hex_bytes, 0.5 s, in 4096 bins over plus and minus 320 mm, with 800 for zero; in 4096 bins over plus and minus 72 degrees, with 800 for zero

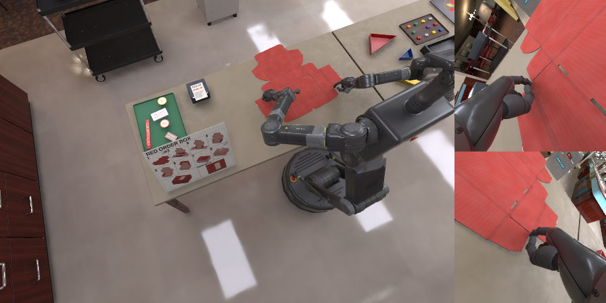R 686 1291 872, 15 99 -7, -44 13 89, 0, tips 33 78 95, 29 109 121, 5 40 64, -10 37 58, -22 38 55. L 215 1297 811, -20 97 -10, 47 1 -88, 0, tips 32 -78 94, 29 -110 122, 6 -40 64, -10 -38 59, -22 -38 54. Base. Camera 1309, -3 94 35, 100 3 0

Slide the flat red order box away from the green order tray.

78D7D97F38187AD80CFFF8008008008008008008008008008008008008008008008507F97DD7FF83F801FFF8008008007F78017F9800800800800800800800800800800800800
